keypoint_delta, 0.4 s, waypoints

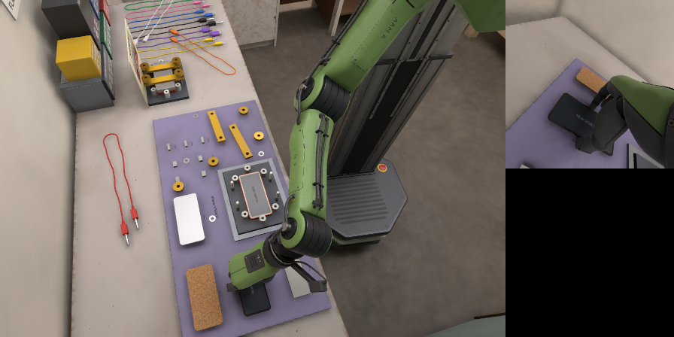R -2 703 127, 1 100 0, -96 1 -27, 36, tips 15 11 125, 15 81 125, 7 43 68, -10 40 60. Base. Camera 728, 0 86 51, 100 -1 0

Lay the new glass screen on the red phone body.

R501480500483501495511500505t500507500i501494500m500501498r500501498
